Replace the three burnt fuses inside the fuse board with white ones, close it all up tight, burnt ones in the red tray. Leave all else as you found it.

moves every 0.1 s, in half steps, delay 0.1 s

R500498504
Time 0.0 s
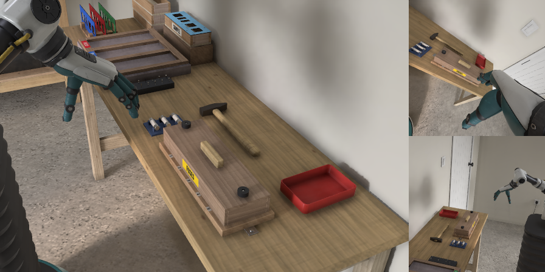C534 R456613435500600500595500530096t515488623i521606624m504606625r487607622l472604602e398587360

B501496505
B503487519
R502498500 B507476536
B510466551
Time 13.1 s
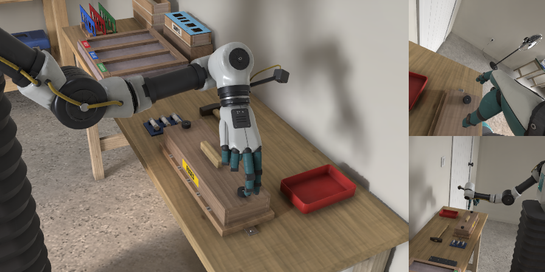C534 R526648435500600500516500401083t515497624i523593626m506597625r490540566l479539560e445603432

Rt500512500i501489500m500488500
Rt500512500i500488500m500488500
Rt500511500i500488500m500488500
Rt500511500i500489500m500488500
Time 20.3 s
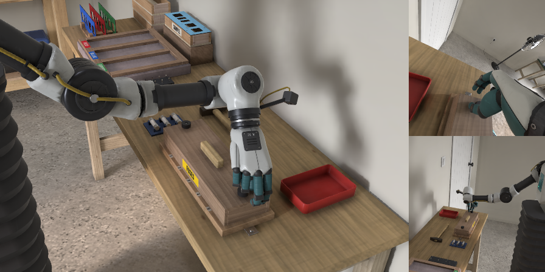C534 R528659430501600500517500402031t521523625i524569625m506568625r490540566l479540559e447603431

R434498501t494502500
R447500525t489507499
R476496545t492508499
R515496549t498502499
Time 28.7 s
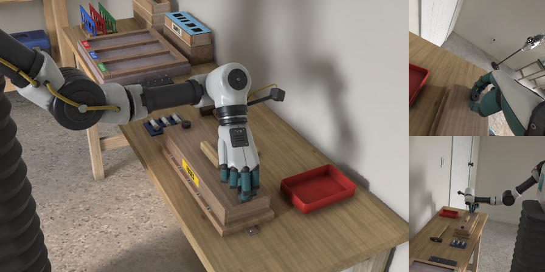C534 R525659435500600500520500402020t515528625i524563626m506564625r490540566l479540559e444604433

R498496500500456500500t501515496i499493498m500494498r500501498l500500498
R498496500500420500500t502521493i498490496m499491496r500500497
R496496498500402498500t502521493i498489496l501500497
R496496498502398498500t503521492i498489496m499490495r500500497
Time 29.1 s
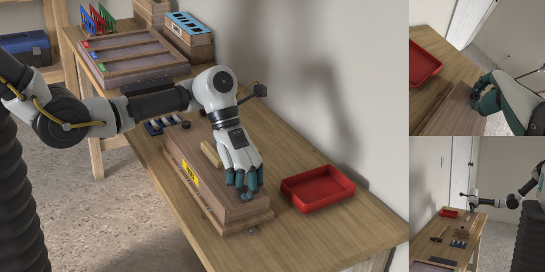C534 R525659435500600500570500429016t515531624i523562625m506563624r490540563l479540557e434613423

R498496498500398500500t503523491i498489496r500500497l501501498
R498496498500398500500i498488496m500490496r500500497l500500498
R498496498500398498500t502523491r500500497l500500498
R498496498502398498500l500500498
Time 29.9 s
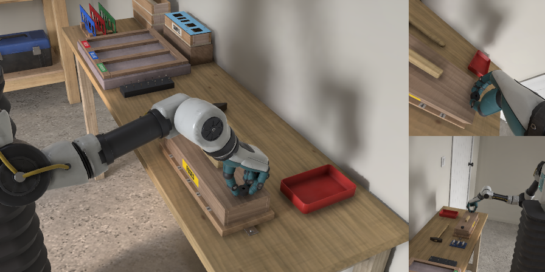C534 R525659434500600499577501564016t515532624i524562625m506563624r490541557l478541552e432612390

R500494500502412502500i498492497m500493497l500501499
R500494500502412502500t501514496i498493498r500501499
R500494500502412502500t501515495i499493498r500501499
R500494500502410502500t501517494i499492497m500492497r500501499
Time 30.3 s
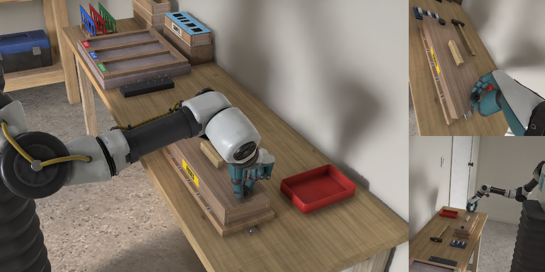C534 R525659434500600499522501598016t515531624i524562625m506564624r490542556l478542551e444605388

R500494500500412502500i499491497r499501499
R500494502500428500500t502519494m499491497
R498494502500442500500t502520493i498490497m499490496
R498494502500450502500
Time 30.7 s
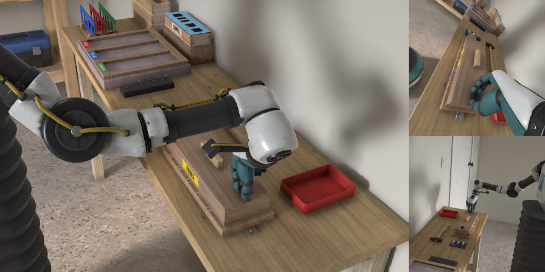C534 R525659434501600500472501596016t515532624i524562625m506563625r489543556l478542551e456596401

R498494502500454502500
R496490502500472502500t501519493
R496486502
R496482502t500518494
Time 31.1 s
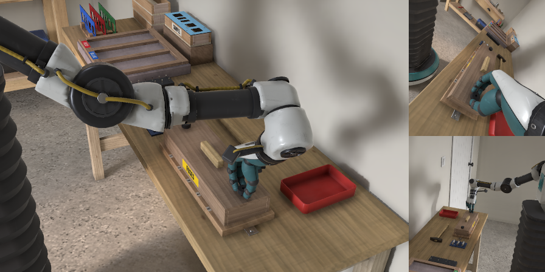C534 R525658434500600500456500590016t515532624i524562625m506563624r489543556l478542551e463589410

R496478502
R496472502
R496472500t501517494i499492497m500492496
R494476500t501516495m500492497
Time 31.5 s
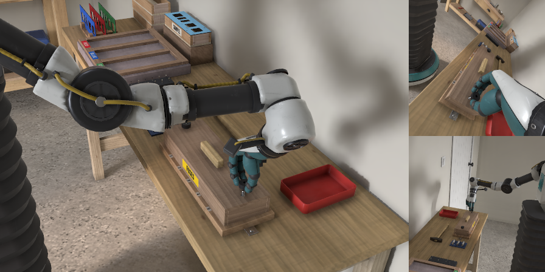C534 R525653435500600500457500590016t514532624i524561625m506564624r489543556l478542551e462590408

R494482500t501515495i499493498
R496488500t502516495
hold
hold
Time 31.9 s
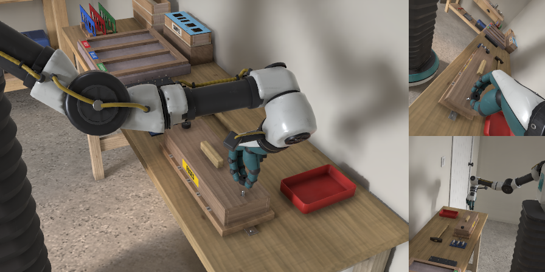C534 R525652434500600500457500590016t514532624i524561625m506564625r489543556l478542551e462591407

R498496498500504500500t502514496m500492497
R500496496500512500500
R503496490500522500500
R505498486500530500500t502513496i498494498m500493497
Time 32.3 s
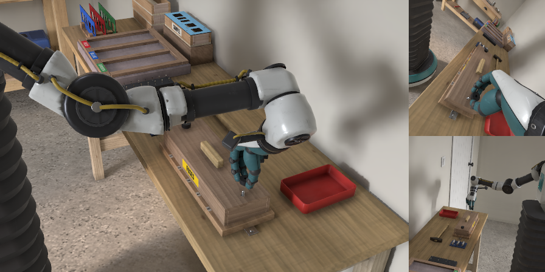C534 R526652434499600500464500593016t514531624i524561625m506564625r489543556l478542551e460592404

R507498484500534498500
R507498486500536498500
R509496485502536500500
R509498485502538500500t501515495
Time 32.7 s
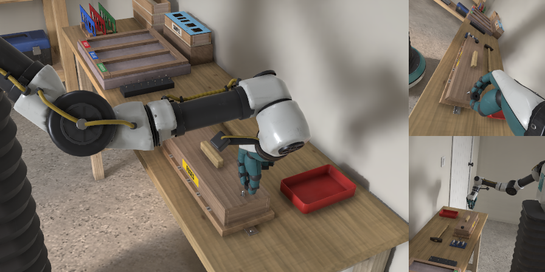C534 R529652430499600500490500599016t515531624i523561625m507563624r489543556l478542551e456595396

R509498485500538498500
R509498485500536498500i499493497
R509500484500536500500t502516495i499492497m499492497
R509504484500538500500t502517494
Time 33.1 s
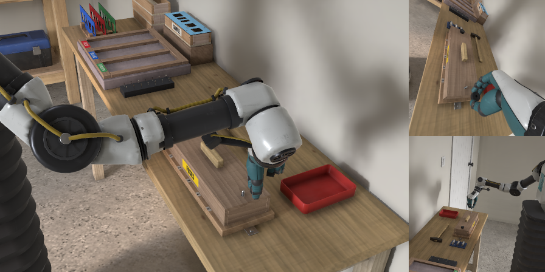C534 R531653426499600500521500598016t514532624i524561625m506564624r489543556l478542551e452597388

R509508485500538500500t502520493i499491497m499490496
R509510485500536498500
R509512484500536498500t503522492i498489496m500488495
R509512484500536498500i498489497
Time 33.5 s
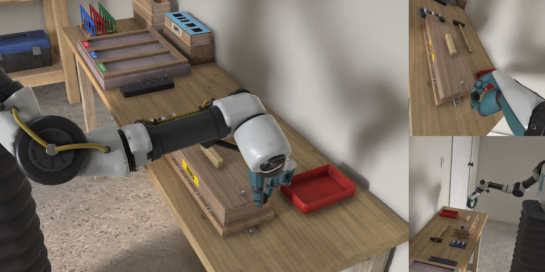C534 R534656423500600500544500590015t515532624i524561625m506564624r489543556l478542551e448600384

R509512485500538500500
R509512485500538500500t502521493i498490497m500489496
R509512485500536498500t502519494i498491497m499490497
R509514485500536498500t502516494i498492497m499492497
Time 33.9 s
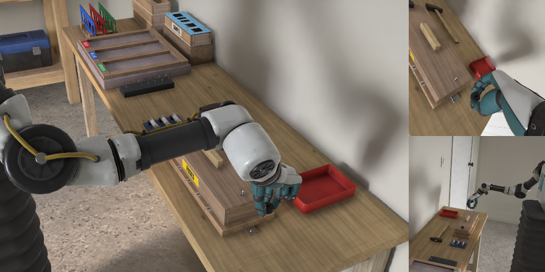C534 R536659420500600501566500575015t514532624i524561625m506563625r489543556l478542551e444602383

R509514485500538500500t502513496i499494498m500493498
R509514485498536500500t501511497i499495498m500495498
R509516487498534500500m500494497
R507522490500530498500t501511497
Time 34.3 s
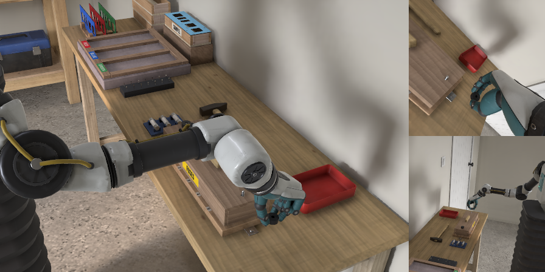C534 R539664416499600500585500552016t515531624i524561625m506563625r489543556l478542551e442605385

R504536494500522498500t501512497
R502546494498514500500t502515495i499494498m500493497
R500548498t502517494i499493498m500492497
R498540500
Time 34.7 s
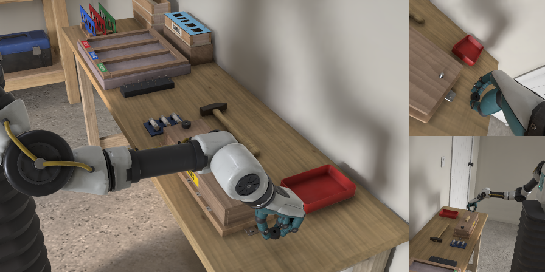C534 R540672415499600500590501544016t515531624i524561625m506563624r489543556l478542551e442607390

R498526502t502518494i499492498m500491497
R498512500t502518494i498491497
hold
Rt501517494
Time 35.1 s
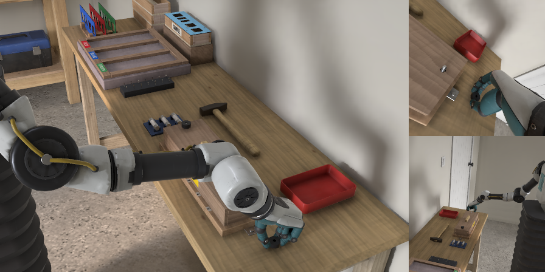C534 R540676415500600500590500544016t515532624i523561625m507563625r489543556l478542551e442607392

hold
Rt501516495i499492497
Rt501512496i499494498m499493497
Rt500504499i500498499m500498499
Rt500499500i500501500m500501500
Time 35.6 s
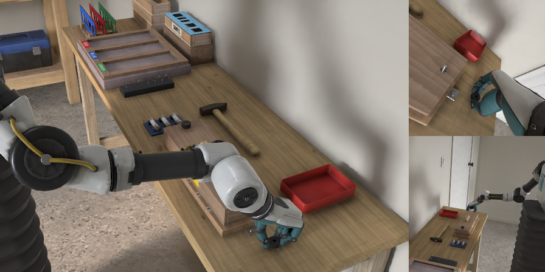C534 R540676415500600500590500544017t515531624i524561625m506564625r489543556l478542551e442607393

Rt500497500i500503500m501503500
Rt500495500i499505500m500505500
Rt500492500i500509500m500507500r500499504l501498503
Rt500491501i500510501l500499503
Rt501491501i500509501m500502501r500498506l500499504
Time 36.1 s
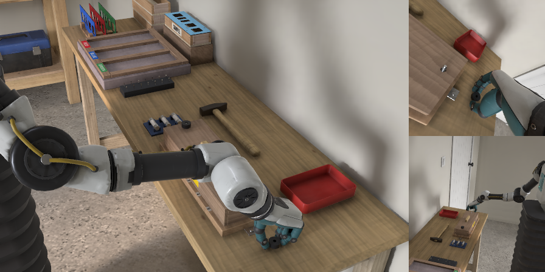C534 R540676415500600500590500544028t515526623i523568625m507570625r490542558l478541552e442607393

R496498502t501493501i500507501r500499504l500499502
R496488502l501498504
R496476502t500499500r500500502
R498454500500502500500t500506499i500498499m500498499r500500503l501500503
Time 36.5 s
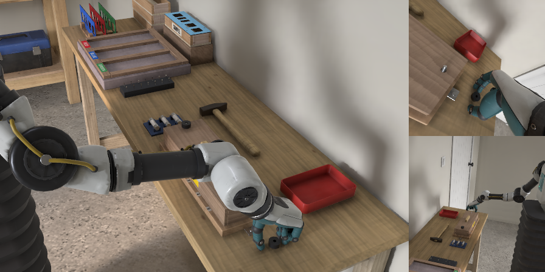C534 R540675415500600500590500544040t515518624i523576626m507571626r490540563l478539557e442607391

R494438500500504500500t501516498i500492499m500494498r500500501l501501500
R488436503500512498500t500504500i500498500m500498500r500500502l500500501
R480448507500522500500t501512497i500493499m500495498r500500499l500500499
R476458509500532500500t499494501i500501500m500504501r500500501l500500501
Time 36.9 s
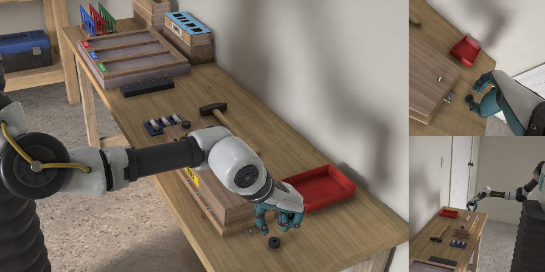C534 R538664415500600500592500538027t516528624i523571625m507568625r490540565l478539558e438608385

R473468511500536500500
R471472514500538500500
R471474514500538500500
R471474514500540500500
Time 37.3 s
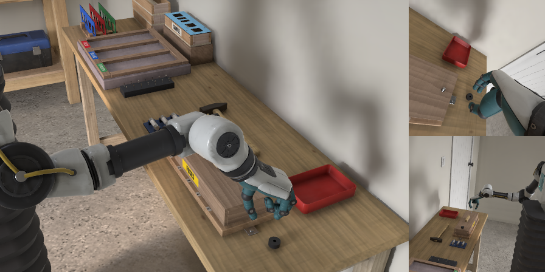C534 R533658418501600500599499513033t515523624i523571625m507571625r490540566l478539559e433611386

R469480512500540502500
R471482512500540502500
R471484514500540500500
R471486514500538500500
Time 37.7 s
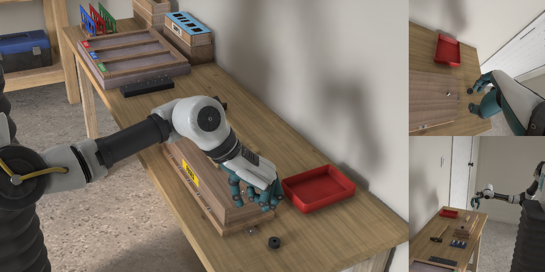C534 R527654420500600500598500483033t515523624i523571625m507571625r490540566l478539559e429615392

R471488514498538500500
R471490512498538500500
R471492512500540500500
R471492512500540502500
